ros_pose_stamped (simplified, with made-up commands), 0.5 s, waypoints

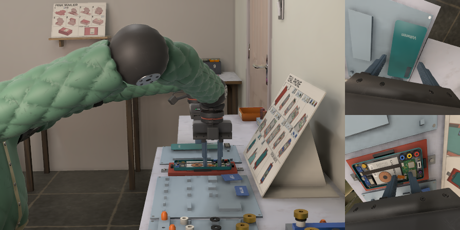R 636 350 852, 0 0 -100, 98 19 0, 30. L 548 597 867, 0 0 -100, -23 97 0, 84. Camera 856 -1072 1269, -23 96 -19, 97 23 -3
right_pose: {position: {x: 0.6360, y: 0.3503, z: 0.8520}, orientation: {x: -0.635, y: -0.773, z: 0.002, w: 0.002}}
right_gripper: {position: 0.0303}
left_pose: {position: {x: 0.5480, y: 0.5965, z: 0.8667}, orientation: {x: -0.117, y: 0.993, z: 0.000, w: 0.000}}
left_gripper: {position: 0.0841}

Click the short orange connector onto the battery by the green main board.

right_pose: {position: {x: 0.6365, y: 0.3506, z: 0.8553}, orientation: {x: -0.635, y: -0.773, z: 0.001, w: 0.002}}
right_gripper: {position: 0.0203}
left_pose: {position: {x: 0.5479, y: 0.5966, z: 0.8667}, orientation: {x: -0.117, y: 0.993, z: 0.000, w: 0.000}}
